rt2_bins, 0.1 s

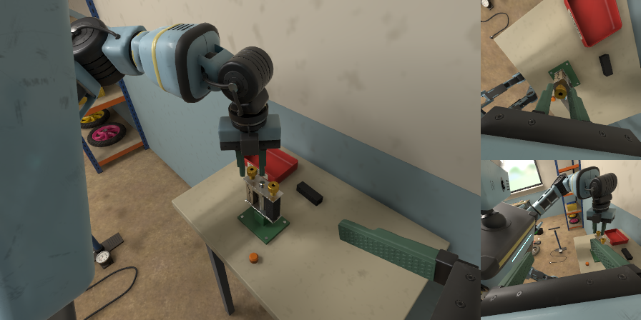R 390 -139 325, -20 94 -29, 98 21 0, 110. L 518 147 154, 0 0 -100, 82 -57 1, 30. Base. Camera 303 -190 541, 37 65 -67, 84 -54 -7

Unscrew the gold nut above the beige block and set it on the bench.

0 128 128 128 128 128 128 0 128 128 128 128 127 86 187 128 128 128
